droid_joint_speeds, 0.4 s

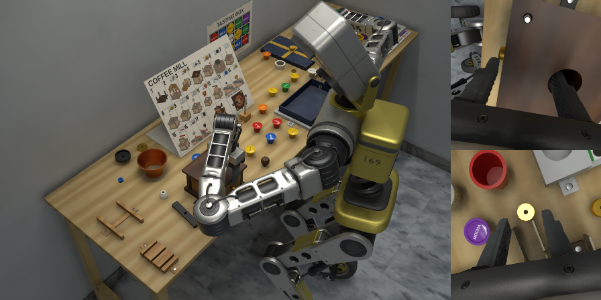R joints 83 100 -102 60 -107 69 82, 172 -804 59, -19 -41 -89, -91 43 0, 39. L joints 73 48 -72 127 -97 100 151, 341 160 102, 0 0 -100, 97 -26 0, 63. Torso joints 325. Base. Camera -49 1029 1140, 29 -65 -70, -91 -41 0

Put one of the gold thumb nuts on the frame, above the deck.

[-0.07, -0.08, -0.14, -0.11, 0.09, -0.16, 0.04, 0.64, 0.08, 0.00, 0.07, 0.01, 0.12, 0.08, 0.02, 0.42, 0.000, 0.000, 0.000, 0.000]
